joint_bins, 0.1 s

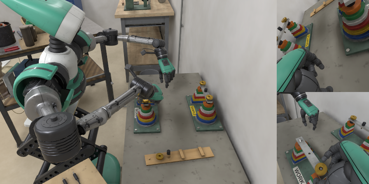R joints 121 64 -111 124 112 -40 23, 422 -61 958, -32 40 -86, 80 60 -2, 26, tips 15 18 124, 15 76 125, 6 43 74, -10 40 64, -22 39 59. L joints 79 62 -70 98 103 -62 -40, 527 200 875, -1 -1 -100, -36 93 -1, 28, tips 15 -17 124, 15 -77 126, 6 -43 74, -10 -40 66, -22 -39 59. Torso joints 197. Base. Camera 422 -851 1531, -3 83 -56, 100 1 -5

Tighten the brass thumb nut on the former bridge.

107 116 141 102 164 104 91 69 128 128 128 128 128 128 128 128 128 128 128 129 128 128 128 127 128 128 128 128 128 127 73 128 128 128 128 128 128 128 128 128 128 128 128 128 128 128 129 128 128 128
